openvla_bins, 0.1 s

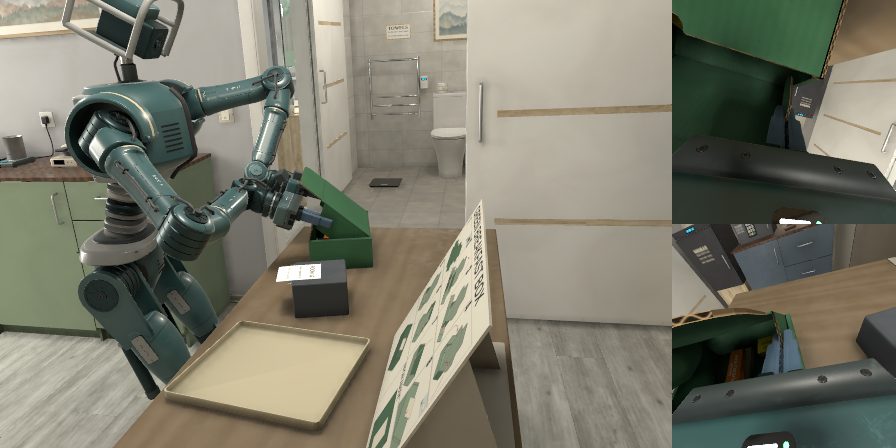R -22 -5 1310, 95 31 6, -6 37 -93, 2. L -17 -71 1498, 95 28 10, -3 -26 97, 2. Base. Camera 522, -6 -95 -31

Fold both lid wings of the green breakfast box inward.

128 128 128 128 128 128 0 128 128 128 128 128 128 0 128 128 128
